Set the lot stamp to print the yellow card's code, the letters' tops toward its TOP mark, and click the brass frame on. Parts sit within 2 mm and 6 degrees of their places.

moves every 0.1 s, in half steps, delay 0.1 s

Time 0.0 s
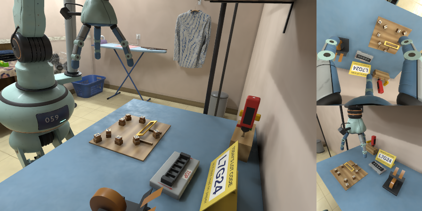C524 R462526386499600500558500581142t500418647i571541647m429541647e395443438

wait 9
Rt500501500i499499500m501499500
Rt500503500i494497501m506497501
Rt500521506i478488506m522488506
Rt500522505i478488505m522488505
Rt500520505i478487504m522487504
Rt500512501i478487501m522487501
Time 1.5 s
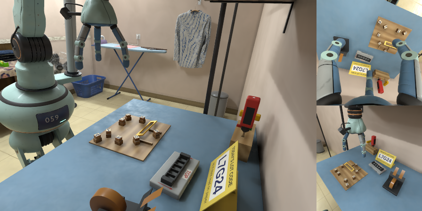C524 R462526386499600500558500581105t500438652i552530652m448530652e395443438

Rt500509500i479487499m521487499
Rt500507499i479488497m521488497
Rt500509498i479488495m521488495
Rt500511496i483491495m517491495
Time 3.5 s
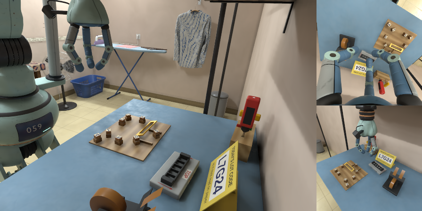C524 R459526369499600500549500587029t500464646i513508647m487508647e387443412

B508465519
B508467518
B508470516
B507474515
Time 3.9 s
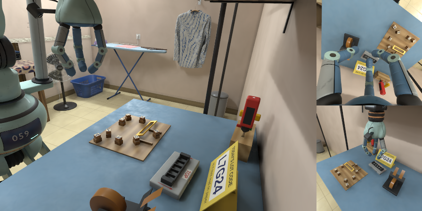C524 R458526359499600500544500590029t500464646i513508647m487508647e384443398

B506477513
B504481510
B503486507
B502491505
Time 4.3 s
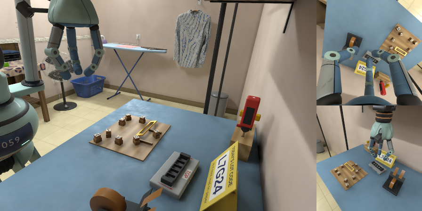C524 R458526353499600500541500591029t500464646i513508647m487508647e383443390

hold
hold
hold
R501500506
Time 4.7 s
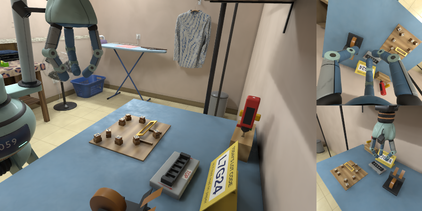C524 R458526353499600500541500591029t500464646i513508647m487508647e383443390

R501504513500502500500
R503514537501508502500
R507526565503512501500
R513544591503518501500
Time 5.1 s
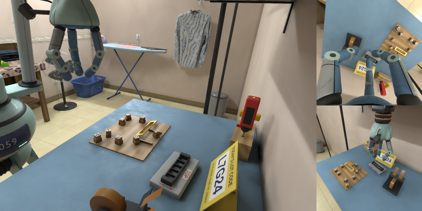C524 R459528359499600501544500590029t500464646i513508647m487508647e382443392

R516560613504522502500
R516568624506522503500
R517570626505522501500
R516574629505524501500
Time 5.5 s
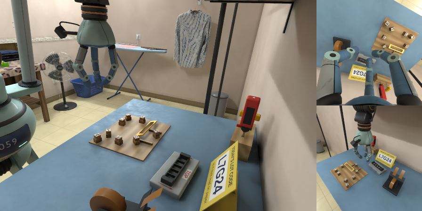C524 R462541383497600503558499582029t500464646i513508647m487508647e387444396

R516574629506524503500
R515574627506524503500
R515574627506524503500
R516574629506524503500
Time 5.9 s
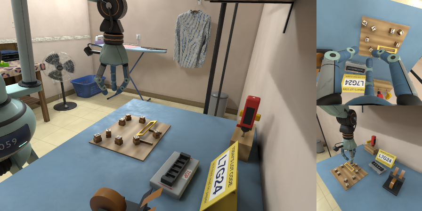C524 R466557411495600506572499570029t500464646i513508647m487508647e398449402

R515572627504524502500
R516574629504524502500
R516574620506524503500
R514574600506520503500
